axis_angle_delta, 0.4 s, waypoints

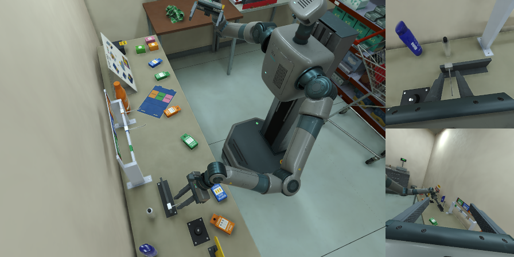R 412 -310 475, 56 82 -7, 81 -53 22, 128. L 794 387 63, 66 0 -75, 0 -100 0, 36. Base. Camera 839 711 1093, -19 -55 -81, -94 34 0

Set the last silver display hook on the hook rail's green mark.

right position: 0.0 0.0 0.0; rotation: -0.99 -0.09 0.06 0.1
left position: 1.0 0.0 -2.8; rotation: 0.07 -0.98 0.18 0.1
base: 0.0 0.0 0.0
